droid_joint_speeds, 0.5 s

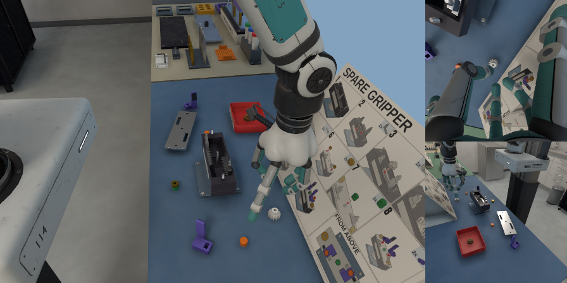R joints -17 32 113 1 35 37, 524 142 97, 0 0 -100, 94 -35 -1, 24, tips 0 -20 147, 108 -35 134, 12 16 146, -12 16 146, -112 -36 129. Torso joints 760. Camera 364 -261 548, 4 77 -64, 100 -6 0

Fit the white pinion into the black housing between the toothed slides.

[0.04, 0.15, -0.01, 0.00, -0.15, -0.16, 0.85, 0.000, 0.000, 0.000, 0.000, 0.000, 0.000, 0.000, 0.000, 0.000, 0.000, 0.000, 0.000, 0.000, 0.000, 0.000, 0.000]
